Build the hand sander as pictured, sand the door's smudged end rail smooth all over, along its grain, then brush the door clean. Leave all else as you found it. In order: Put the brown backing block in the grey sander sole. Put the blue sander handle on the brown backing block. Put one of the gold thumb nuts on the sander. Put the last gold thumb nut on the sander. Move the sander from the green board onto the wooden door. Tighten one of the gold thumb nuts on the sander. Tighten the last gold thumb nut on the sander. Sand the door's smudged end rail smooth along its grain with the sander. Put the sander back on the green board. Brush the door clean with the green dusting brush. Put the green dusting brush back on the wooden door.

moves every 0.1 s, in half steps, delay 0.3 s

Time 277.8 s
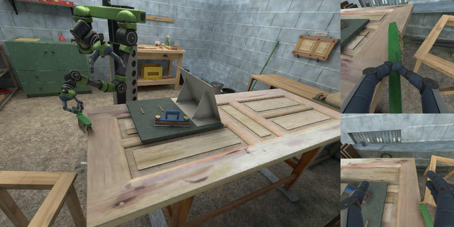C530 R433551432542557430414500449124t500429646i512570647m488570646e362549535 L369627451558560445422520441001t500509643i512502640m488478648e405622551

L648484625500482500500
L662490636499480498500
L665492638501478497500t500487494
L657498631500478496500t500487495
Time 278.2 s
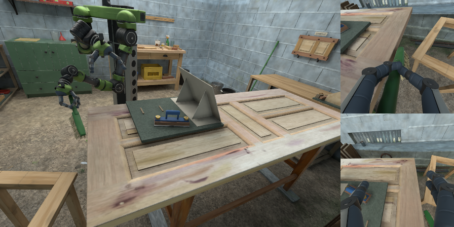C530 R433551432542557430414500449124t500429646i512570647m488570646e362549536 L371619455558561445423519439002t500509643i512501640m488479649e405622552

L623522596503482496500m500531487
L577546554
L536556520t500486493m500523491
L510552502t500485493m500517494
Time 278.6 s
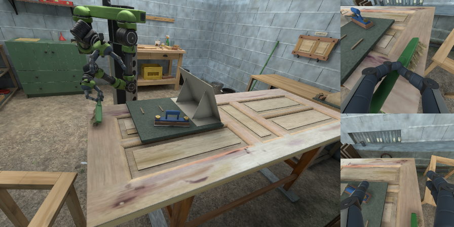C530 R433551432542557430414500449124t500429646i512570647m488570646e362549535 L398617480563560451429518432002t500509642i512501640m488477649e425626573

L487540491t500486494i500499501m500515496
L465526477t500487494m500514496
L424510461i500498501
L386504446t500489495i500498501
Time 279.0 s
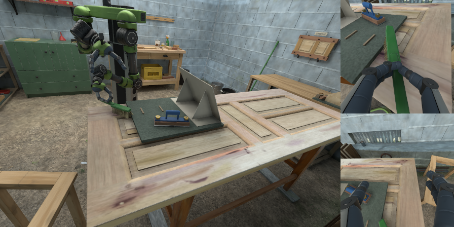C530 R433551432542557430414500449124t500429646i512570647m488570646e362549535 L408623487565560454432519429000t500510644i512501641m488485646e434624584

L352502435500500500500t500490495m500515495
L337502427t500491496i500497502m500514496
L330502426m500513496
L332502427m500512497
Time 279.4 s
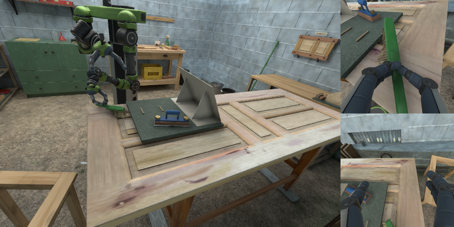C530 R434551432542557430414500449124t500429646i512570647m488570646e362549535 L397626482566560455433520428001t500510644i512500641m488484647e427626575

L348500433t500491496i500498501m500511497
L371498442t500492496m500510497
L415474461
L454446478t500493497i500498500m500509497
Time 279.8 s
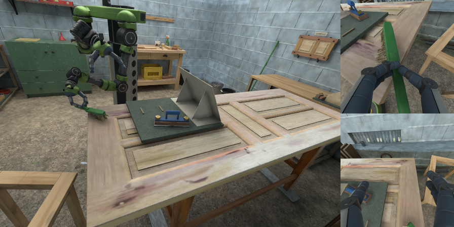C530 R433551432542557430414500449124t500429646i512570647m488570646e362549535 L369627469567559455433520428002t500510644i512497643m488485647e405623557

L484430490t500494497m500512496
L498434496
L503458496t500493497
L501480497t500491496i500501500m500512496
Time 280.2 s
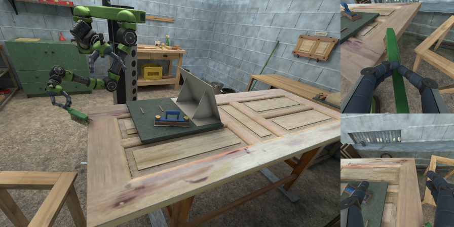C530 R433551432542557430414500449124t500429646i512570647m488570646e362549535 L351623462566560455433520428003t500510644i512496644m488484647e391617547

L501496497t500490496
Li500502500
hold
hold
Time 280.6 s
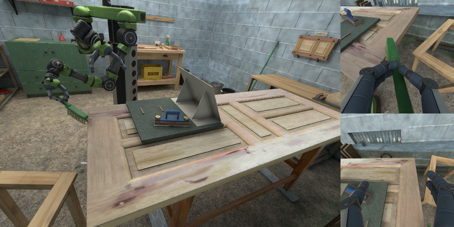C530 R433551432542557430414500449124t500429646i512570647m488570646e362549535 L350614461566560454433519429004t500511644i512495644m488485647e388615545

Lt500492496i500499500
Lt500492497m500511497
L499500498t500493497i500498501m500510497
hold
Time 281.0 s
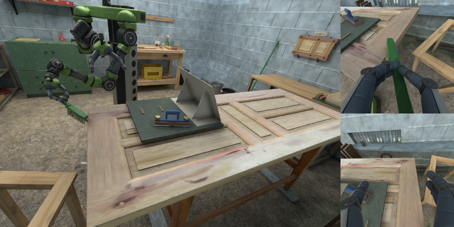C530 R433551432542557430414500449124t500429646i512570647m488570646e362549535 L350613461566560454433519429003t500511644i512496644m488485647e388615545

Lt500493497
Lt500494497i500499500m500509497
hold
Lt500494498i500499500
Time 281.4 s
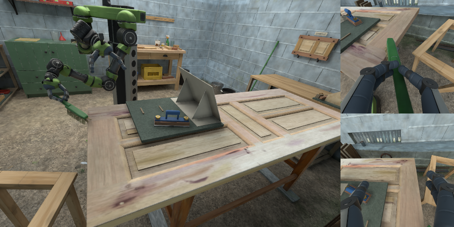C530 R433551432542557430414500449124t500429646i512570647m488570646e362549535 L350613461566560454433519429004t500511645i512495644m488485648e388615545

L504502500498502501500
L512502501494504501500t500492497
L520500506490506502500
L530498508486508502500t500493497m500509497
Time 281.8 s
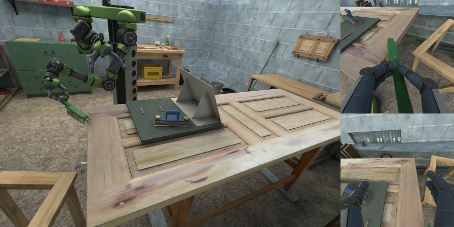C530 R433551432542557430414500449124t500429646i512570647m488570646e362549535 L350613461566560454433519429004t500511645i512494644m488485648e388615545

L538498511484510503500
L546500513479512503500
L552502515479514503500m500508497
L557502517478514504500t500494497
